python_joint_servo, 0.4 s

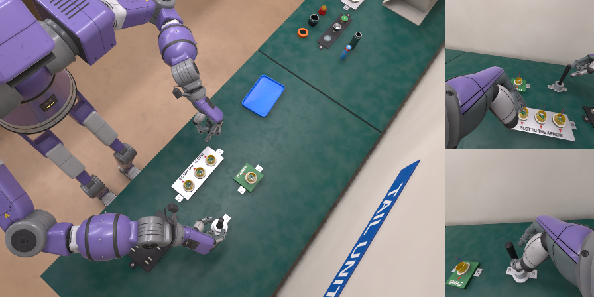R joints 81 19 -66 70 49 -35 69, 656 52 115, 5 70 -71, 100 -8 -1, 19, tips 15 23 125, 15 71 126, 6 43 74, -10 41 66. L joints 12 63 -2 129 40 -49 79, 453 247 136, 23 -56 -80, -91 -41 2, 0, tips 21 -44 81, 17 -48 125, 6 -43 75, -10 -40 66. Torso joints 452. Base. Camera 730 -87 1128, -20 32 -93, 78 62 5
right.servo_j([1.407, 0.339, -1.156, 1.228, 0.857, -0.607, 1.208])
right.gripper.move(0.019)
right.move_thumb(0.015, 0.023, 0.125)
right.move_index(0.015, 0.071, 0.126)
right.move_middle(0.006, 0.043, 0.074)
right.move_ring(-0.010, 0.041, 0.066)
left.servo_j([0.204, 1.102, -0.042, 2.252, 0.695, -0.856, 1.382])
left.gripper.move(0.000)
left.move_thumb(0.021, -0.044, 0.081)
left.move_index(0.017, -0.048, 0.125)
left.move_middle(0.006, -0.043, 0.075)
left.move_ring(-0.010, -0.040, 0.066)
torso.move(0.452)
base.move(0.000, 0.000, 0.000)

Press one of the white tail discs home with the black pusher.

right.servo_j([1.387, 0.304, -1.151, 1.197, 0.805, -0.582, 1.234])
right.move_index(0.014, 0.071, 0.126)
